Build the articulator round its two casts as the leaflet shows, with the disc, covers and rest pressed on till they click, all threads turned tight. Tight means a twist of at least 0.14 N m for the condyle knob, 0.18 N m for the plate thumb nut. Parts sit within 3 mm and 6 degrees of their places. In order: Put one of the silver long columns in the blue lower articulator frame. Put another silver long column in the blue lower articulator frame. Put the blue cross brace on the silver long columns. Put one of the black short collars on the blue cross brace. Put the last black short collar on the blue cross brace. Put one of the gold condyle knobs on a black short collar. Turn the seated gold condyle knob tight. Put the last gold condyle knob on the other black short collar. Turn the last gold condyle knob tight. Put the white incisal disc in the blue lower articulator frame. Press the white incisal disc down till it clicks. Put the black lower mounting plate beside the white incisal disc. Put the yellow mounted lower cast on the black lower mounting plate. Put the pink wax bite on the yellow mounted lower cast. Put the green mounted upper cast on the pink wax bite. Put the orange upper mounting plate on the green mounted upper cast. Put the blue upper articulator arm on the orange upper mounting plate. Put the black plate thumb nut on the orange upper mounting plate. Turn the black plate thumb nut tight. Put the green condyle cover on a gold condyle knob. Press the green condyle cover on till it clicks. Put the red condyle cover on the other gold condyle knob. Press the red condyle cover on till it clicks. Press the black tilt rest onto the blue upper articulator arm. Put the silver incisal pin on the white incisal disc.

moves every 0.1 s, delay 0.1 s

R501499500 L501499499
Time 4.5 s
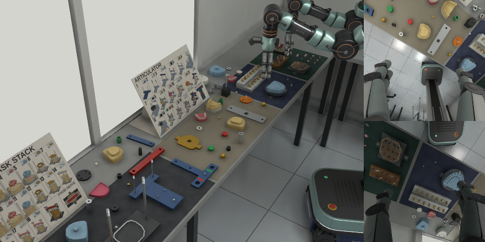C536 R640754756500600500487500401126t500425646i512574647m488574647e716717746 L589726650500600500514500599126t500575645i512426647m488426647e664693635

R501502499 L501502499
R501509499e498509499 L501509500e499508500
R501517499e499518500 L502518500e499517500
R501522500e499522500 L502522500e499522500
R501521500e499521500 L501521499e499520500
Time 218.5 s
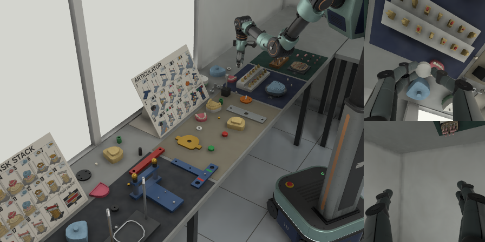C536 R710723801459524588411512456126t500425646i512574647m488574647e771724681 L579780761499600501472501404023t500520645i512480646m488481646e612725686

L489465462499512500500m500513496
L490468464500511499500
L492475471500509499500
L494481479499506500500
L497490489499503500500
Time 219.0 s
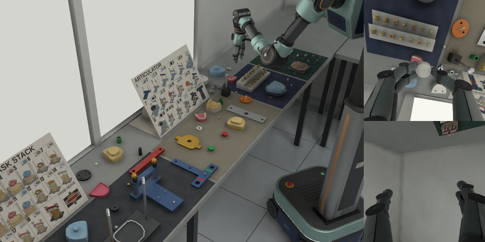C536 R709723801459524588411512456126t500425646i512574647m488574647e770725681 L573764743499600501454501411023t500520645i512480646m488481647e601724670

hold
hold
hold
hold
B498502500
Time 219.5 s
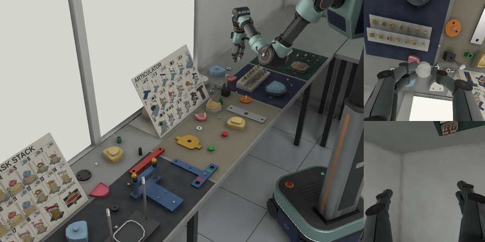C536 R710723801459525588411512456126t500425646i512574647m488574647e770725681 L573763742500600500453500412023t500520645i512480646m488481647e601724669

B494506500
B489511500
B485515500
B481519500
B477523500
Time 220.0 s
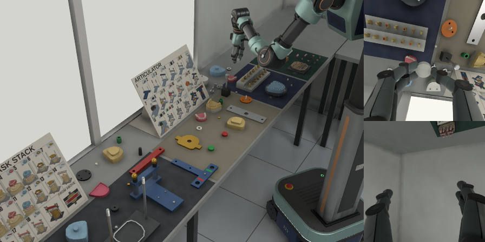C536 R707723795459525588411512456126t500425646i512574647m488574647e767724673 L570763735499600500453500412023t500520645i512480646m488481647e597724661

B473527500
L500499499 B469531501
B466534501
B463537500
B459541500
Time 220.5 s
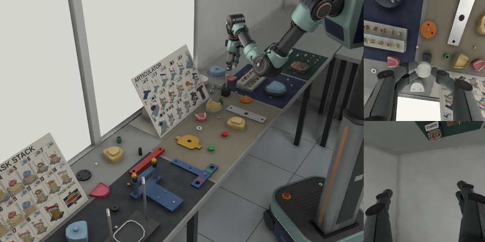C536 R698723774459525588411512455126t500425646i512574647m488574647e758724651 L561763714499600500453500412023t500520645i512480646m488481647e588724639

B456544500
B454546501
B453547501
B450550500
B449551500
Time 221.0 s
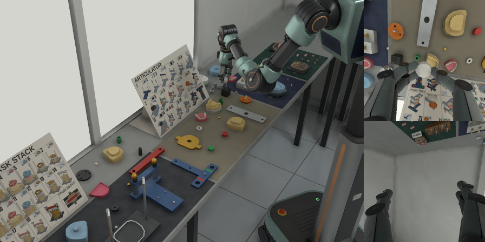C536 R685723742459525588411512455126t500425646i512574647m488574647e745724619 L548763682500600500453500412023t500520645i512480646m488481647e575724606

B448552501
B447553501
B447553500
B447553500
B446553501
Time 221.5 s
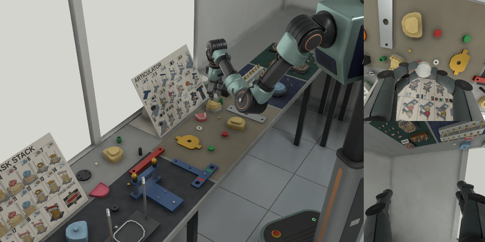C536 R670723706459524588411512455126t500425646i512574647m488574647e729725582 L533763645500600500453500412023t500520645i512480646m488481647e560724569

B449551501
B449551500
B451550500
B453547500
B455545501
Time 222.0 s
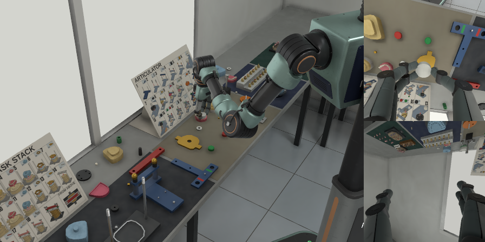C536 R655723670459524588411512455126t500425646i512574647m488574647e715725547 L518763609500600500453500412023t500520645i512480646m488481647e545724534

B457543501
B459540500
B463537500
B466534500
B470531501
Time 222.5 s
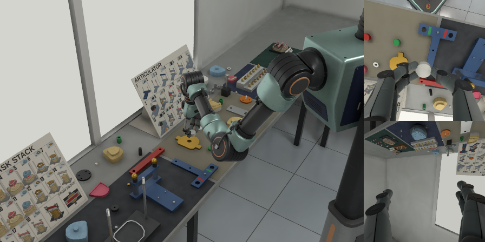C536 R643723641459524588412512455126t500425646i512574647m488574647e704725520 L507763581500600500454500411023t500520645i512480646m488481647e534724507

B474526500
B478522500
B482518500
B486514500
B490510500
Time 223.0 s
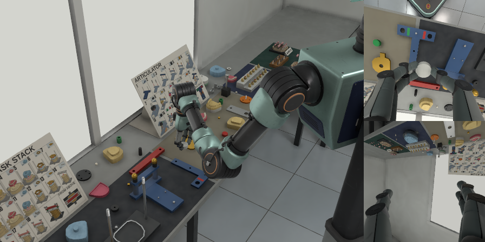C536 R636723625459524588412512455126t500425646i512574647m488574647e698725505 L500763564500600500454500411023t500520645i512480646m488481647e528724492

B495505500
hold
hold
L499504489500502500500
L496510474500504500500
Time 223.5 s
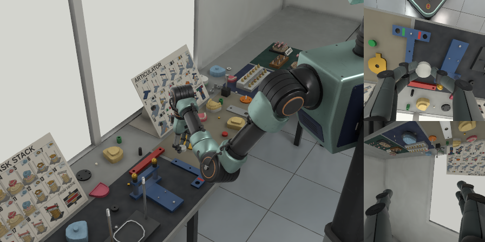C536 R635723623459525588412512455126t500425646i512574647m488574647e697725503 L499763562500600500453500412023t500520645i512480646m488481647e527723488

L492515460500506500500
L490518453500507500500
L490520452500507500500
L491522454500507499500
L492523460499507499500
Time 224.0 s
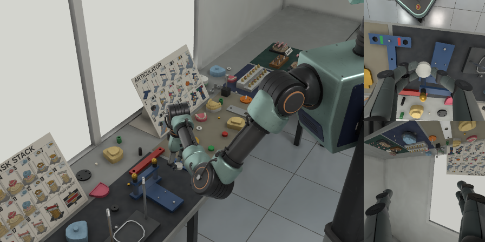C536 R635723622459524588412512455126t500425646i512574647m488574647e697725503 L494773540500600500443500418023t500520645i512480646m488481647e517714462

L493525465499506500500
L495527472500504500500
L496528479500503500500
L498526487
L500521493
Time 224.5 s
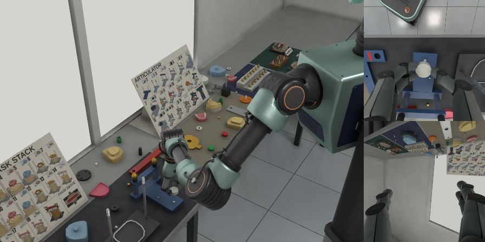C536 R635723623459524588412512455126t500425646i512574647m488574647e697725503 L490787525500600499436500423023t500520645i512480646m488481647e517711453

L501512498
L500504500500501501500
hold
L501500499500500500500
hold
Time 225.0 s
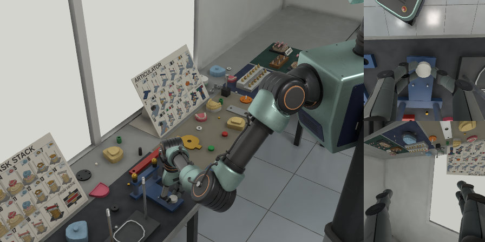C536 R635723623459525588412512455126t500425646i512574647m488574647e697725503 L490792524500600499436499423023t500520645i512480646m488481647e519712453

hold
hold
L501500501
L502501501501500500500
L502503502
L502504502502500500500
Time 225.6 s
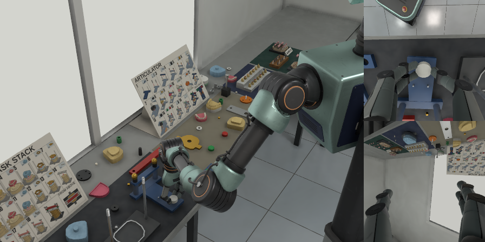C536 R635723623459525588412512455126t500425646i512574647m488574647e697725503 L490793524500600500436500423023t500520645i512480646m488481647e520713454

L502504502
L502503501
L501503501
L500503500
L500503499
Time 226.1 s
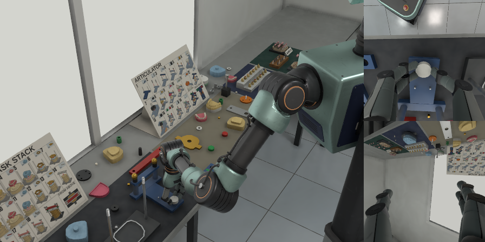C536 R635723623459525588412512455126t500425646i512574647m488574647e697725503 L491795525500600501436501423023t500520645i512480646m488481647e521715455

L501504499
L501503500
hold
hold
L501499499t500488496i500509498m500510497
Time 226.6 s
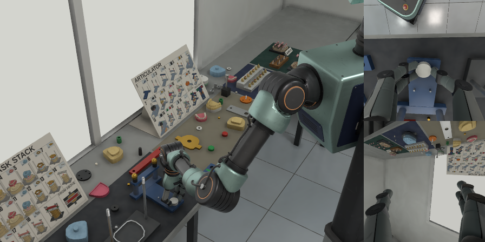C536 R635723623459525588412512455126t500425646i512574647m488574647e697725503 L491797525500600502436501423023t500521645i512480647m488481647e522715455

Lt500496499i500503499m500503499
Lt500501500i500499500m500499500
Lt500502500i500498500m500498500
Lt500503500i500497500m500497500
Lt500504500i500496500m500496500
Lt500505500i500495500m500494500
Li500497500m500496500
hold
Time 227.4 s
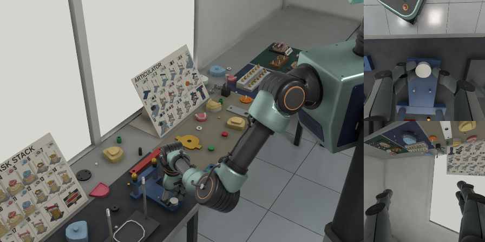C536 R635723623459525588412512455126t500425646i512574647m488574647e697725503 L491797525500600501436501423035t500526645i512474647m488475647e522715455

hold
L501498500
L501494500
L501490499
L501490499
L501492500499500500500
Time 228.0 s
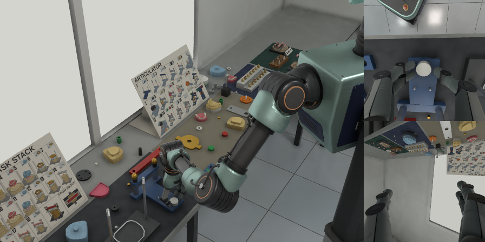C536 R635723623459525588412512455126t500425646i512574647m488574647e697725503 L491795525500600501436501423037t500528645i512474647m488473647e521714454

L501495500
L501497500
hold
Lt500496500i500505500m500505500
Lt500495500m500506500
